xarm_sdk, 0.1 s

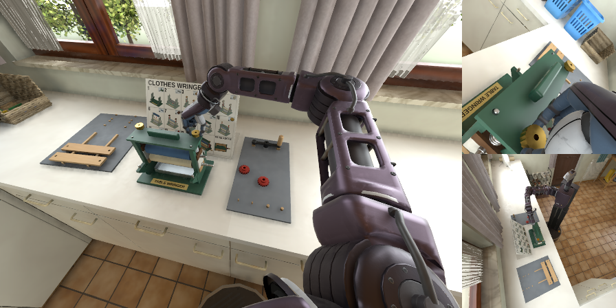R 560 -139 211, -1 -1 -100, 58 81 -1, 11, tips 12 22 104, 14 56 106, 5 36 60, -8 33 54, -18 33 48. Base. Head -28 46. Camera 124 -40 559, 61 -32 -72, -47 -88 0
arm.set_servo_cartesian([560.2, -138.6, 210.7, -179.3, -0.1, 144.2])
arm.set_gripper_position(118)
arm.move_thumb(11.7, 22.2, 104.1)
arm.move_index(13.5, 55.7, 105.6)
arm.move_middle(4.9, 36.2, 60.0)
arm.move_ring(-8.0, 33.5, 53.6)
arm.move_little(-17.6, 33.2, 48.2)
base.move(0.0, 0.0, 0.0)
head.move(-27.9, 46.0)

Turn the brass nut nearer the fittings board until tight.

arm.set_servo_cartesian([559.8, -138.8, 211.2, -179.9, 0.1, 117.7])
arm.set_gripper_position(0)
arm.move_thumb(14.1, 39.7, 98.7)
arm.move_index(16.2, 35.8, 98.7)
arm.move_middle(4.9, 36.2, 57.0)
arm.move_ring(-8.0, 33.5, 51.7)
arm.move_little(-17.7, 33.2, 46.2)
base.move(0.0, -0.1, 0.0)
